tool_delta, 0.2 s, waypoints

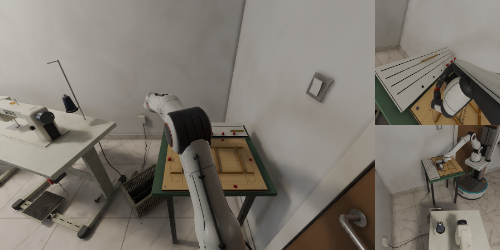R -39 609 735, 0 100 0, 94 0 35, 0, tips 24 52 154, 27 80 156, 9 63 90, -14 59 81, -31 59 73. Base. Head -23 36. Camera 1473, 0 59 81, 100 0 0

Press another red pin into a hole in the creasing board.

R451494499499499499501t504522489i503480487m500502499r500502498l501500500 B500500500
